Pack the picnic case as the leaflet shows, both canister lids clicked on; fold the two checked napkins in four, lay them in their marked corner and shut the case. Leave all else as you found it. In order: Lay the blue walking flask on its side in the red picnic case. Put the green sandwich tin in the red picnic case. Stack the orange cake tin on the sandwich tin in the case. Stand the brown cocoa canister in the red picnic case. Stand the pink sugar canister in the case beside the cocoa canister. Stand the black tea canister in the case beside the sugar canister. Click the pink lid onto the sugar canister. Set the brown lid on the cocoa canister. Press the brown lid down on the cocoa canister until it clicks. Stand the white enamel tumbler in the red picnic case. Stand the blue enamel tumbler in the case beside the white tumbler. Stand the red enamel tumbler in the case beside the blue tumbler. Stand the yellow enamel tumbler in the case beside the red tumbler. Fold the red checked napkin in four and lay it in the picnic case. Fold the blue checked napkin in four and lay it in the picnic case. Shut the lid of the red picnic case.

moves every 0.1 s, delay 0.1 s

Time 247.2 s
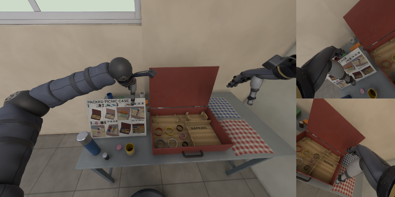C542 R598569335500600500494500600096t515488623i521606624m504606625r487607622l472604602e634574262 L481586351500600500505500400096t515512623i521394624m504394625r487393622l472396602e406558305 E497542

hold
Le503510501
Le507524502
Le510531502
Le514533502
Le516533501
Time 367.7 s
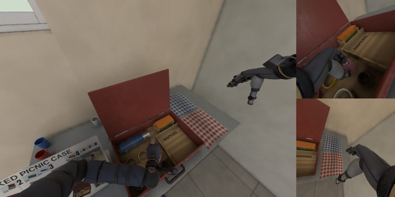C542 R598568335500600500494500600096t515488623i521606624m504606625r487607622l472604602e633574262 L516672310520595525502525403027t515483624i514426626m507456563r490457556l478458551e426624276 E497542

Lm500502507r500501505l500501504
Lm500500506r500501503l501501506
Lm500499505r500499505
L500490500499500500500r500501505l501501504
L500471499499501501500m499500503e499492510
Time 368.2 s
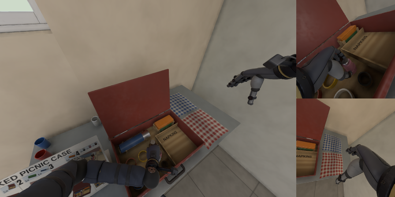C542 R598568335500600500494500600096t515488623i521606624m504606625r487607622l472604602e633574262 L516671310520595525502525403030t515485624i514422625m507457573r490459563l479461558e426624276 E497542

L500459499497503503500r500500502e499488516
L501458497494506505500m500500501r500500501e501486519
L501461496492508507500e503485520
L501462496492509508500e506484521
L501471496494508506500
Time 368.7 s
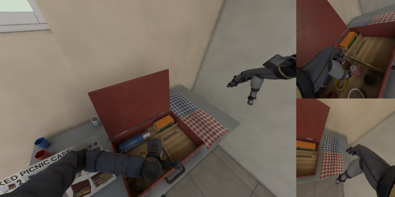C542 R598568335500600500494500600096t515488623i521606624m504606625r487607622l472604602e633575262 L516650308512598513489514402030t515484624i514422625m506457574r490460566l479461559e427616286 E497542

L501486498497504503500
hold
hold
hold
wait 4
L500500500 B497500500
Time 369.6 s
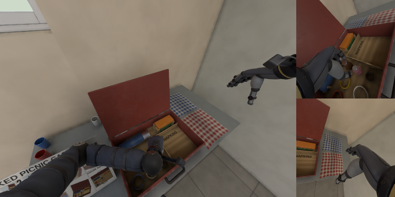C542 R598568335500600500494500600096t515488623i521606624m504606625r487607622l472604602e633574262 L516646307510599510486511402030t515484624i514422625m506457574r490460566l479461559e428615288 E497542

B487500500
B473500500
B459500499
B449500499
L500498495 B442500498
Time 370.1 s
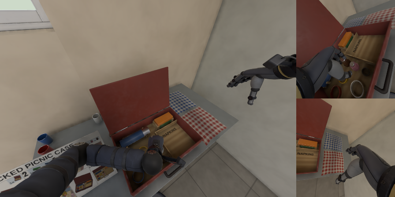C542 R598569334500600500494500600096t515488623i521606624m504606625r487607622l472604602e633574258 L516646307510599509486510402030t515484624i514422625m506457574r490460566l479461559e428615284 E497542

B439500498
B439500499
B444500499
B451500499
B462500499
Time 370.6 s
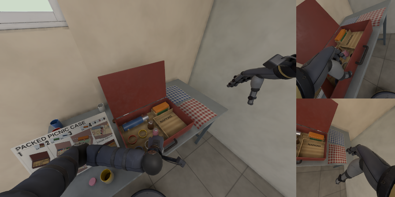C542 R598568335500600500494500600096t515488623i521606624m504606625r487607622l472604602e633575260 L516646308510599510486511402030t515484624i514422625m506457574r490460566l479461559e428615286 E497542

B475500499
B489500500
hold
hold
hold
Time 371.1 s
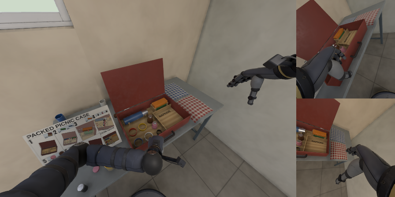C542 R598568335500600500494500600096t515488623i521606624m504606625r487607622l472604602e633575263 L516646308510599510486511402030t515484624i514422625m506457574r490460566l479461559e428615289 E497542

hold
hold
hold
hold
hold
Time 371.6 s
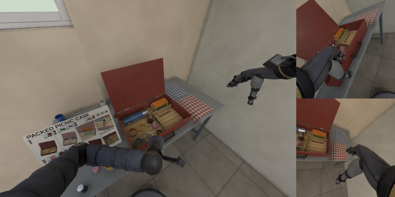C542 R598568335500600500494500600096t515488623i521606624m504606625r487607622l472604602e633574263 L516646308510599510486511402030t515484624i514422625m506457574r490460566l479461559e428615288 E497542

hold
L489500500500502500500t500501500i500499500
L476502502499504499500
L463503505499505499500
L454504506499506499500e444481489
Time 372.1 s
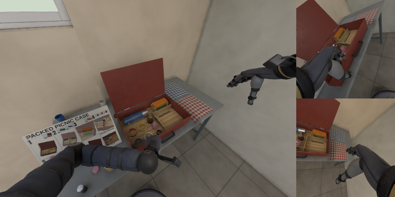C542 R598568335500600500494500600096t515488623i521606624m504606625r487607622l472604602e633574262 L510647308511599508482510402031t515485624i514421625m506457574r490460566l479461559e416613286 E497542

L451504506498508499500e440475485
L451504506498508499500e441472480
L452504505499507499500e445469476
L452504504499507499500
L452505503498507499500
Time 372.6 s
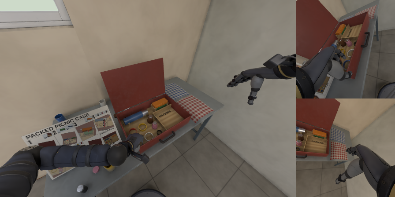C542 R598568335500600500494500600096t515488623i521606624m504606625r487607622l472604602e633574262 L484649311514599505469509405031t515485624i514421625m506457574r490460566l479461559e386597274 E497542

L452505500498507499500
L452505495499507499500
L453505491499507500500
L455506485499506500500
L457507481499505500500
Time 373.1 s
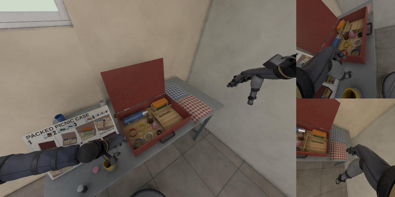C542 R599568335500600500494500600096t515488623i521606624m504606625r487607622l472604602e633574262 L458652308515599500457507410031t515485624i514421625m506457574r490460566l479461559e368580254 E497542

L460507475499505500500
L462507472499504501500
L463507470500504502500
L464508468500504502500
L466509467500503502500
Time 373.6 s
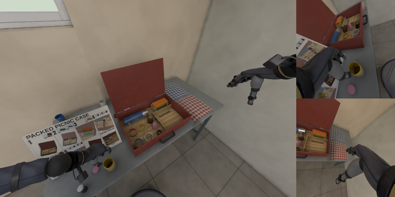C542 R599568335500600500494500600096t515488623i521606624m504606625r487607622l472604602e633574262 L437656294513599498450505414031t515485624i514421625m506457574r490460566l479461559e362565234 E497542

L468510466500502503500
L469511465500502505500
L471512464501502506500
L473514465501502506500e502490477
L477516469501501506500
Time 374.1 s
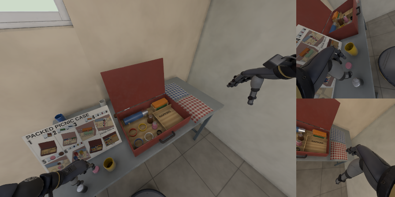C542 R598568335500600500494500600096t515488623i521606624m504606625r487607622l472604602e633574262 L420661275505600499446502416031t515485624i514421625m506457574r490460566l479461559e362554221 E497542

L485521481501501504500
L494525491
L499522499500500501500
L500515500
L500507500500500500500
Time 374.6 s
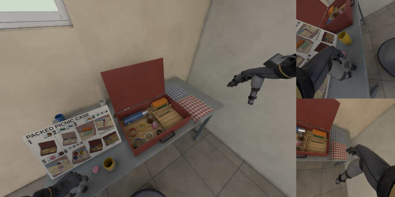C542 R599568334500600500494500600096t515488623i521606624m504606625r487607622l472604602e634574262 L414672268500600500445500416032t515485624i514421625m506457574r490460566l479461559e362559223 E497542

hold
L500500499
hold
hold
Lt500496500i500504500
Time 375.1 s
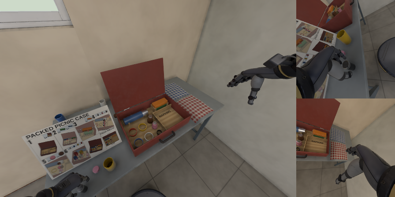C542 R599568335500600500494500600096t515488623i521606624m504606625r487607622l472604602e633574262 L414673268500600500445500416032t515485624i514421625m506457574r490460566l479461559e362559224 E497542

Lt500495500
Lt500495500i500505500
Lt500496500i500504500
Lt500496500i500504500
Li500504500
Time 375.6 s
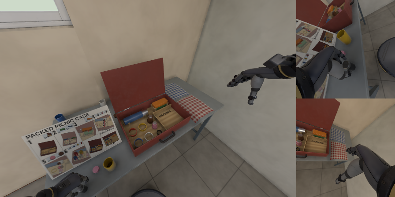C542 R598568335500600500494500600096t515488623i521606624m504606625r487607622l472604602e633574262 L414673268500600500445500416023t515480624i515427625m506457574r490460566l479461559e362559224 E497542

Lt500496500i500504500
Lt500496500i500504500
Lt500496500i500504500
Lt500496500i500504500
Lt500499500i500504500
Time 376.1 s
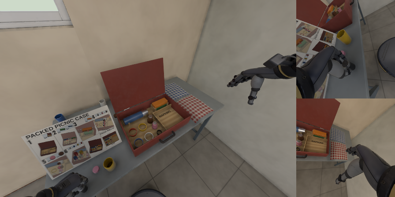C542 R598568335500600500494500600096t515488623i521606624m504606625r487607622l472604602e633574262 L414673268500600500445500416016t515475624i515432625m507457574r490460566l479461559e362559224 E497542

Lt500496499i501504499
Lt501488497i502511497m500500497r500500498l500500498
Lt502479494i503518494r500500497
Lt502479493i503519494m500500497l501500497
Lt502479494i503519494m500500497r500500497
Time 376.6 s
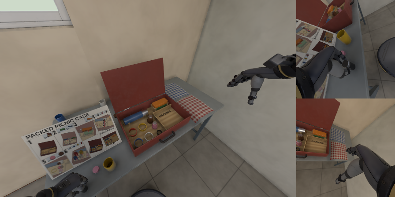C542 R599568335500600500494500600096t515488623i521606624m504606625r487607622l472604602e633574262 L414673268500600500445500416013t515473624i515434625m507457572r490460564l478461558e362559223 E497542

Lm500500497r500500497l501499498
Li502520494m500500497l501499498
Lm500500497r500500497l500500498
L500498500m500500497l500500498
L501489502e500492495
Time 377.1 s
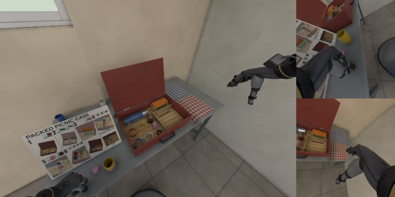C542 R599568335500600500494500600096t515488623i521606624m504606625r487607622l472604602e633574262 L414673268500600500445500416012t515472624i515433625m507456567r490460559l479460554e362559223 E497542

Re501497497 L502479506m500500497r500499498l500499498e501487491
Re500501501 L507475516
L511476524499501500500
L513476530m500499499r500499499l500499499
L515478533499501499500
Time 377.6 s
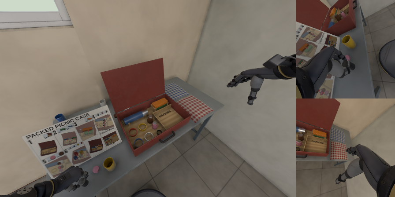C542 R598568335500600500494500600096t515488623i521606624m504606625r487607622l472604602e633574263 L417663275500600500445500417012t515472624i515433625m507456564r490459557l478459552e362555222 E497542

L515480535499501499500
L518478536499501499500r499499499
L522477538499501499500
L527478538499501499500
L531480537499501499500
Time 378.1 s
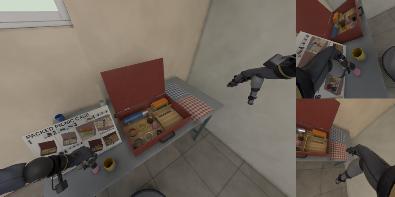C542 R599568335500600500494500600096t515488623i521606624m504606625r487607622l472604602e634574262 L428650295502600497443499418013t515472624i515433625m507456563r490458556l478458551e362562233 E497542

L536482534
L539485530
L542488526500501500500
L544490524
L546492522501500500500
